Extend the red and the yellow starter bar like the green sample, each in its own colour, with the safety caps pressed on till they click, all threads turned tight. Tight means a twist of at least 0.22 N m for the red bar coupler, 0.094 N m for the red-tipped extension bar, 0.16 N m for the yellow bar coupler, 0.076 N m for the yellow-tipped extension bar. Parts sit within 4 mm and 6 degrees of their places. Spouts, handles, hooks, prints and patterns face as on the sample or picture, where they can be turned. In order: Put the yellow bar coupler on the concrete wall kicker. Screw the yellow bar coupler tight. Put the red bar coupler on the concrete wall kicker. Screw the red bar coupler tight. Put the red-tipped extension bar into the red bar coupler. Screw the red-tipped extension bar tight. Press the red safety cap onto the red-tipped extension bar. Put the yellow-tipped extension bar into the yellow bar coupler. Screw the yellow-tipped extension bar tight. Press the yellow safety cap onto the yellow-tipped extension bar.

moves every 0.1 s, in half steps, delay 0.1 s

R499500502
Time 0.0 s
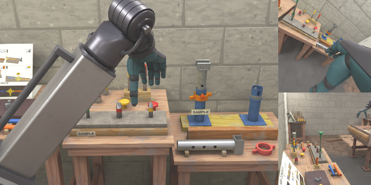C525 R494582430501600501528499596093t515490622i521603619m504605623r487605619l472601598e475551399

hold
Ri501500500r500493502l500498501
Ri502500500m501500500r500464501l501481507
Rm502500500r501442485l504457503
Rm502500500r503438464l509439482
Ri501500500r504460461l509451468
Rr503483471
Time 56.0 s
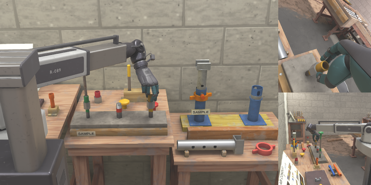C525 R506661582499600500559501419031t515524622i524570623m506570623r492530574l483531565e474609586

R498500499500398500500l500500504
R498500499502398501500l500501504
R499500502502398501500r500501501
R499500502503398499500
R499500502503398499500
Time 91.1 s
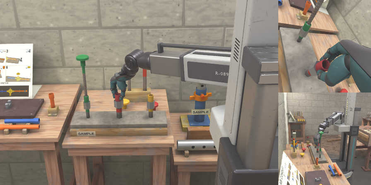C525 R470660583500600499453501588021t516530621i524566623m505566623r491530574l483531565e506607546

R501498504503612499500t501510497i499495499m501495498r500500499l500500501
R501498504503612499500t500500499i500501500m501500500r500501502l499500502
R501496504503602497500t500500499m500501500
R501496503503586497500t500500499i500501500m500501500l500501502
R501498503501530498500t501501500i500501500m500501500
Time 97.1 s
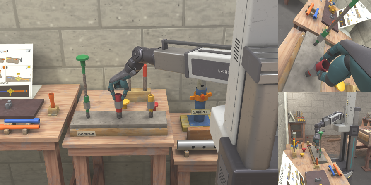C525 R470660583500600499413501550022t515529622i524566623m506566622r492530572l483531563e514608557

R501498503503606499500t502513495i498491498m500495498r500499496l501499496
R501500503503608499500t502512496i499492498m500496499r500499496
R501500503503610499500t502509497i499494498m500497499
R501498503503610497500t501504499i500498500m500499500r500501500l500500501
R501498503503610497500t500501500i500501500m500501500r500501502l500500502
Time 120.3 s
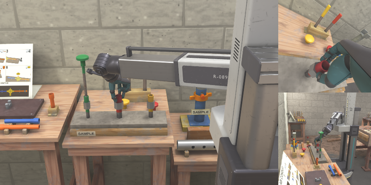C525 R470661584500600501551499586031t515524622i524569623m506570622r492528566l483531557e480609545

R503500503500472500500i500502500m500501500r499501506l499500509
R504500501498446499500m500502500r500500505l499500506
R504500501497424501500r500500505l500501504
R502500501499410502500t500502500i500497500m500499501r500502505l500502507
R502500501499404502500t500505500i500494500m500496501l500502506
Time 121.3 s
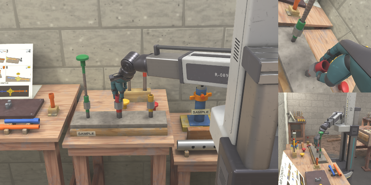C525 R470661583501600500445500583025t516526622i524566623m506567624r492531578l482532570e507609547

R502500501499524502500t501518494i499491498m500493496r500499496l501499498
R504500501500544500500t502527490i498486497m500489495l501499496
R504500501500558500500t502523492i498488497m500489496r500499496l502499496
R502498501500566500500t503523492i498487497m499488496r500499496l502499496
R501498503501570498500t503525490i497486496m499487494r500499496l501499496
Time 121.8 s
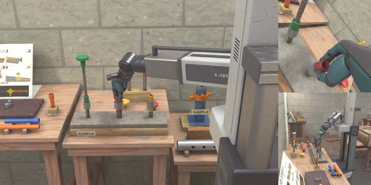C525 R470662583500600500465500594022t515528621i524564623m507566623r492530575l483531567e503609545

R501498503503572499500t504528489i497485496m499485494r500499496l501499496
R502498501502572501500m500486494r500499496l501499496
R502498501500570500500r500499496l501500497
R502498501500562500500r500499496
R501498503501552498500t504520493i498488497m499490496r500499496l500500498
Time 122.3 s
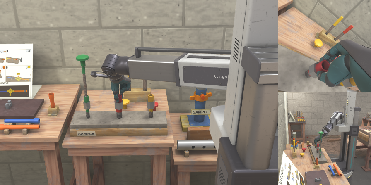C525 R470662584500600500529500596022t515528622i524564623m506565623r492529570l484530560e487609543

R502498501499532497500i498489497r500499496l500500498
R502498501498512499500t507522492i498488497m499488495r500500496
Rt508525490i497486496m499486494l500501499
Rt508527489i497485496m499485494
Rt506521492i497488497m500488495
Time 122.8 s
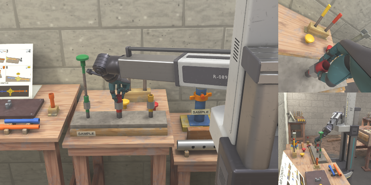C525 R469662584500600500552500586022t513528622i524564623m506566623r492528566l483530557e480609545

Rt502507498i499496499m500496499r500499500
R504498501500502500500t500499500i501500500m500501500r500500501l500499501
R504498501500504500500i500501500
Rt500499500i500501500m500501500
R501498503500502500500m500501500
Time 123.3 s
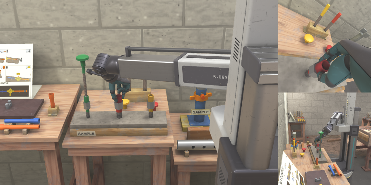C525 R470662583501600500553499585025t513526622i525566623m506567623r492528566l483530557e479609545

R501498503500504500500t500497500i500503500m500503500
Rt501494500i499508500m500506500r500500503l500500502
Rt501491500i499511500m500509500r500500505l500501505
Rt502494500r499502508l500502510
Rr499502507l499502510
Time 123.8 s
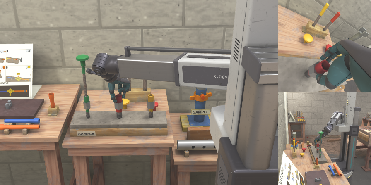C525 R470661584501600500555499584041t514519622i524575623m506575623r492528570l483530561e479609546

Ri500501500r499502505l500501506
R502500501499494502500t500504500i500496500m500497500r500502503l500501505
R502500501499470502500t500504500i500497500m500498500l500501503
R501500503500444500500t501513498i499493499m500494498r500500499l500501500
R503500503500422500500t500501500i500498500m500497500r499500500l500501501
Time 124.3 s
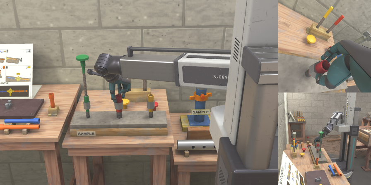C525 R469662584501600500536499593036t515523622i524574623m506574623r492532578l482532570e484609544

R504500501497408501500t500503499i500496499m500497499r500500499
R504500501497402501500t500509498i499493499m500494499r500499497l501499499
R503500503499402502500t502521494i499487498m500489497r500499496l501499496
R501498503501412503500t502524491i499487497m500487496r500499496l502499496
R503498503501428503500t501524491i499487497m500490497r500499496l502499496
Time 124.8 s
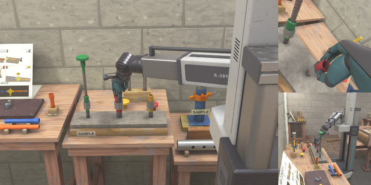C525 R470662583501600500461500592023t518528621i523566622m506566621r491531575l482531567e502609544

R502498505499460502500t499524491i498487497m500490497r500499496l501500496
R501498503499494502500t497523491m500491497r500499496l501499496
R501498503499522502500m500492497r500499496l501499496
R501500503499542502500t496524490r500499496l501500496
R501500503500558500500
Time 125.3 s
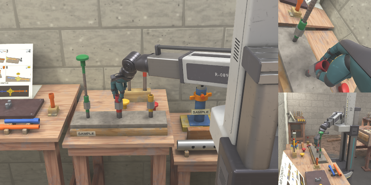C525 R470661583500600500454500589022t518529621i523565622m506566622r492529570l484530560e506609546

R503500503501568498500i499488497r500499496
R504498506503572499500m500489496r500500496l500501498
R504498506503572499500
R507498504501572498500t505523490i498490497m499488495r500500496
R507498504500572500500
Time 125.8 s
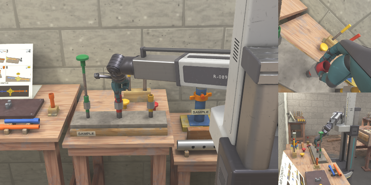C525 R469662583500600501508499600021t510529621i524564622m507568622r492529566l484531556e494609542

R508498503501566498500t509524490m499487495r500500497
R506498502501556498500
R506498502499534497500t512524491
hold
Rt516524490
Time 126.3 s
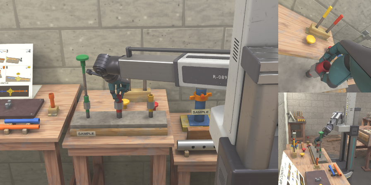C525 R469662584500600501550499587020t507530620i525562622m507568622r492529564l483531556e480609545

hold
R502498501500500500500t518524490m498486495
hold
Rt519525490i496492498
hold
R501500503500500500500t520525489i496491497
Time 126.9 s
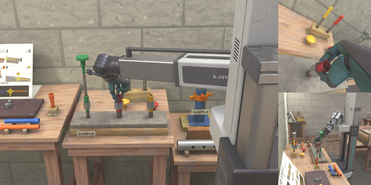C525 R469662584500600501549499587020t508530620i525563622m506568622r492529564l483531556e480609545

hold
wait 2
R504498501t517524489
R506498500498508499500t510512497i499496499m500493498r500500499
R510498501498512499500t499500500i500499500m500501500r500500501l501500500
R510498501498512499500t500499500i500501500r499500500l500500499
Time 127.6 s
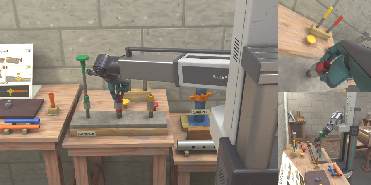C525 R469662584501600501550499587022t508529621i525563622m506569623r492529565l483531556e480609545

Rr500500499l499500500
R506498500500506500500t501500500i499501500m500501500r500500499l500500501
Rt502499500i499502500m500502500r501500500
Rt502494500i499506500m500506500r500500502l500500502
Rt505488500i499512500m500509500r500501505l500499506
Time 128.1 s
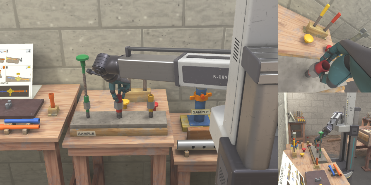C525 R470661583501600501553499585027t508527621i524567622m506571623r492529565l483531556e479609545

Rt505490501i499512501r499501505l499500510
Rt504495501i500507501m501503500l500499508
R501498503i500501500r500501503l500501507
R501490503500496500500t501501500r500501503l500501506
R502480505500492500500t501501500r500501503l500502505
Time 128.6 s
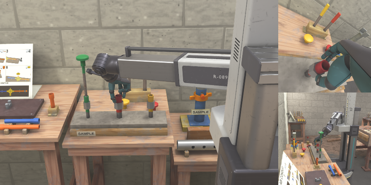C525 R470661583501600501553499585046t514517622i524578623m506578623r492530573l482531566e479609545

R504470512499486502500r499501503l500501502
R509462522499478502500r499501503l500501502
R519460543499472502500
R526462560503468503500i500499500m500499500l501501502
R531466570507466504500t500504500i500496500m500496500
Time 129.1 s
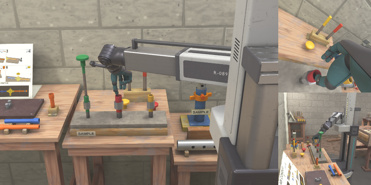C525 R472652590500600500537500593045t515518622i523577623m507578623r491532578l481532570e485602548

R531468570508466507500
R533470570508466507500t501503500i500499500m500499500
R534474573511466506500t501512498i500495500m500495499r500499497l501499498
R535476576511466504500t500501500i500499500m500499500r500499500l500500501
R537478578508466503500t501507499i500496500m500495500r500499498l501500499
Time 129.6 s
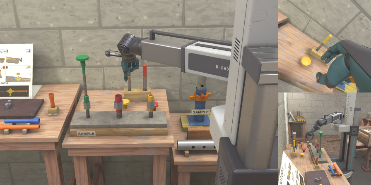C525 R480644609494600507506493600032t515526621i523572623m507573622r491531577l482532569e502597560

R540480581506466500500t500495501i500502500m500501501r500500501l501501501
R541482584503468497500
R539484585499468496500i500502500
R539488585498468495500l500500501
R540490586496468492500
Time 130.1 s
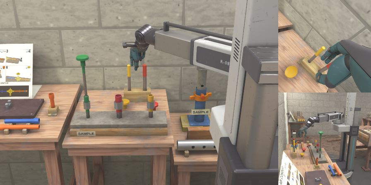C525 R489640630494600508476491597035t515523622i524573623m507573623r491531578l482532570e517593579

R541492584492468491500
R537494578492472493500
R534496569493476496500
R528498554495482496500
R521500539496486499500
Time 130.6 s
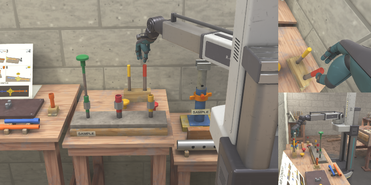C525 R499638650500600501452499588036t515522622i524573623m507573623r491531578l481532570e527590604

R511500518
R506500506
hold
hold
R503512499
R503526497t500502500m500498500
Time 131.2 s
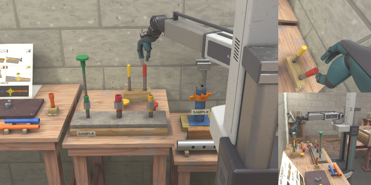C525 R501638654500600500448500585036t515522622i524573623m507573623r491531578l481532570e530590610

R503538497t500505500i500497500m500495500
R503544499501500498500m500495500
R503544499t500505500m500495500
R503534499t500504500i500497500m500495500
R504526499t500504500m500495500
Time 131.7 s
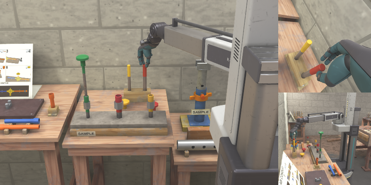C525 R501648653501600500448500585027t515527622i523570623m506568623r491531578l481532570e530598610

R504516501t500504500i500497500m500495500
R501506503t499504500i500497500m500494500
Rt499504500i500497500m500497500
R502500501t500499500i500497500m500500499
Ri500497500
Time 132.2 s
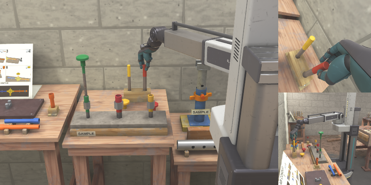C525 R501652653501600500448500585018t515531622i523566623m507562624r491531578l481532570e530601610

Ri500497500m500500499
R502500501i500497500
Ri500497500
Ri500496499
Ri500496499
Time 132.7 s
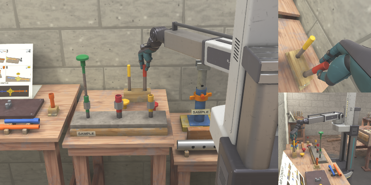C525 R501652653501600500448500585017t515530622i524562623m507563623r491531578l481532570e530601609

Rt500505499i500499500m500498500r500500499
Rt501512496i499497499m499496498r500499496l501500497
Rl502499496
Rt501511497i499494499m500495498r500499496
Rt501512496i499492498m500494498r500499496l502500496
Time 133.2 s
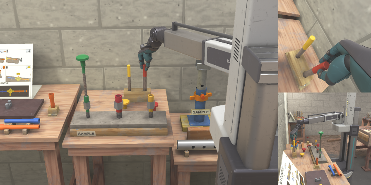C525 R501652653501600500448500585014t515533621i524562622m506562622r491531576l482531567e530601609

Rt501512496m500493498r500499496l502500496
Rt501513495i499492498r500499496
Rt501514495m500493497r500499496l501499496
Rr500499496l500499496
hold
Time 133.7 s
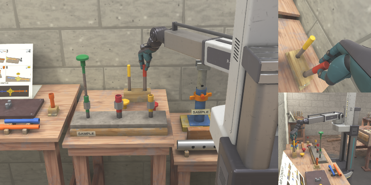C525 R501652653501600500448500585013t515533621i524560622m506561622r491529571l484531561e530601609

Ri498492498r500499496l500500498
Rr500500496l500501498
R503498499
Rr500500496
R502498501
Rt502515495m499493497r500500497
R502492501500498500500t502516494m499492497
R502482501499492502500i498491498
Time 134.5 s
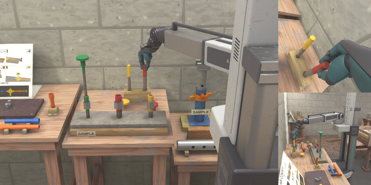C525 R501652653501600500448500585013t515532622i524560622m506561622r492528565l483531557e530601609

R502468501499488502500t502517493
R502456501500484500500t502519492i498490497m500491496
R502446501500480500500t502520492
R502438501500478500500
R495436490500474500500t502519493i499489497
